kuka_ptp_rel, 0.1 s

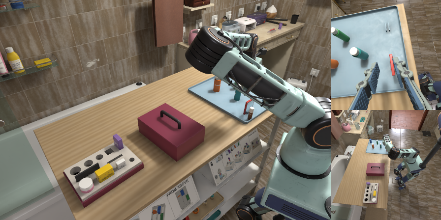R joints -24 60 -90 125 -119 -47 8, 288 -369 154, -11 -44 -89, -97 23 0, 34. Torso joints 384. Base. Camera 126 610 706, 44 -67 -60, -85 -53 -3

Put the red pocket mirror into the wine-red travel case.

PTP_REL {A1 0.31, A2 0.14, A3 -0.09, A4 -0.01, A5 -0.09, A6 -0.09, A7 0.60}
SET_torso({t1 -0.9})
